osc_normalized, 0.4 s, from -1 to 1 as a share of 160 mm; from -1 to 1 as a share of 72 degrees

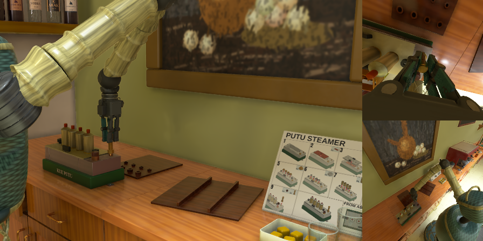R 587 79 178, -1 0 -100, 2 -100 0, 17. Base. Camera -324 -1175 536, 71 68 -19, 69 -72 1

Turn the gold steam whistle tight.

[0.007, 0.007, 0.006, 0.007, -0.004, 0.460, 0.48, 0.000, 0.000, 0.000]
